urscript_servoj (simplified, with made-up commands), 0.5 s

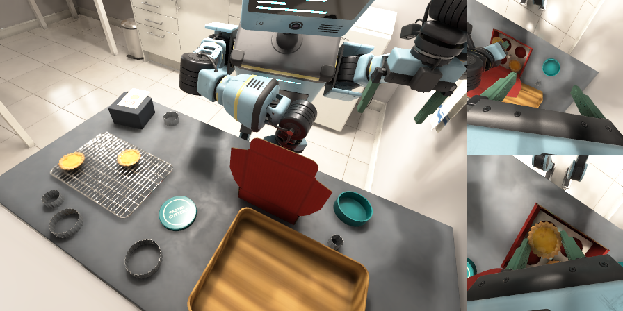R joints 141 0 -95 74 113 -98 44, 492 43 80, -19 -11 -98, -50 87 0, 59. L joints 169 38 -95 81 -59 116 -132, 499 253 329, 0 0 -100, 0 100 0, 110. Torso joints 246. Base. Camera 982 3 628, -65 -12 -75, -24 97 6
right: servoj([2.4536, -0.0076, -1.6591, 1.2837, 1.9791, -1.7171, 0.7661])
right: rq_move(118)
left: servoj([2.9553, 0.6714, -1.6622, 1.4061, -1.0283, 2.0192, -2.3072])
left: rq_move(0)
set_torso([0.246])
set_base([0.000, 0.000, 0.0000])

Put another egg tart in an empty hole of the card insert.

right: servoj([2.3836, -0.0018, -1.7176, 1.3204, 1.9264, -1.6347, 0.7660])
right: rq_move(76)
set_base([0.000, 0.000, 0.0001])
